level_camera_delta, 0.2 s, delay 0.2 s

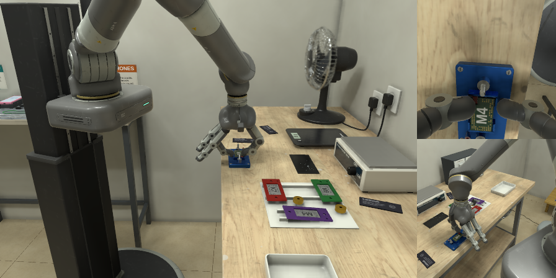R 92 431 928, 4 100 7, -100 4 3, 22, tips 0 -24 158, 30 121 160, 0 21 161, -30 124 157. Camera 459, 0 38 93, 100 1 0

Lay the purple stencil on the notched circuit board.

R500498500t500501500i500504496m500500500r500500500
